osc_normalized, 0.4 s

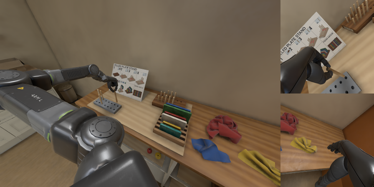R 501 -189 313, 0 0 -100, 100 0 0, 96, tips 15 -12 123, 21 106 124, 4 106 125, -13 107 122, -28 104 102. L 167 688 214, 5 2 -100, -94 -33 -6, 1, tips 15 -34 124, 16 -57 126, 7 -44 65, -10 -41 58, -21 -40 53. Base. Head 60 36. Camera 43 77 613, 40 70 -59, 86 -51 -2

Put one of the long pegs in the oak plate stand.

[0.000, 0.000, 0.000, 0.000, 0.000, 0.000, -1.00, 0.000, 0.000, 0.000, 0.000, 0.000, 0.000, 0.000, 0.000, 0.000, 0.000, 0.000, 0.000, 0.000, 0.000, 0.000, 0.498, -0.319, 0.107, 0.000, 0.007, -0.152, 1.00, 0.000, 0.000, 0.000, 0.000, 0.000, 0.000, 0.000, 0.000, 0.000, 0.000, 0.000, 0.000, 0.000, 0.000, 0.000, 0.000, 0.000, 0.000, 0.000, 0.000]
